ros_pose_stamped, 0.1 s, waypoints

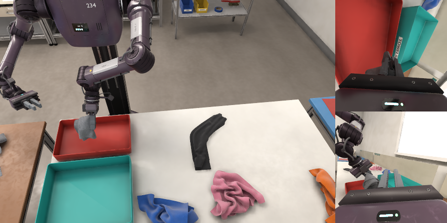R 351 -279 1093, 64 75 18, 71 -66 26, 15. L 404 -53 971, 64 -10 -76, 77 8 64, 14. Base. Camera 1035 209 1873, -60 10 -79, 13 99 3
right_pose: {position: {x: 0.3511, y: -0.2785, z: 1.0933}, orientation: {x: -0.542, y: -0.345, z: -0.732, w: 0.229}}
right_gripper: {position: 0.0152}
left_pose: {position: {x: 0.4040, y: -0.0530, z: 0.9711}, orientation: {x: 0.647, y: 0.679, z: 0.198, w: 0.285}}
left_gripper: {position: 0.0137}
base: {forward: 0.0000, left: 0.0000, turn_left: 0.000}

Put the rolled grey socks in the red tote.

right_pose: {position: {x: 0.3514, y: -0.2783, z: 1.0929}, orientation: {x: -0.541, y: -0.344, z: -0.732, w: 0.229}}
left_pose: {position: {x: 0.4047, y: -0.0519, z: 0.9709}, orientation: {x: 0.647, y: 0.678, z: 0.198, w: 0.287}}
left_gripper: {position: 0.0092}
base: {forward: -0.0010, left: -0.0087, turn_left: 0.001}
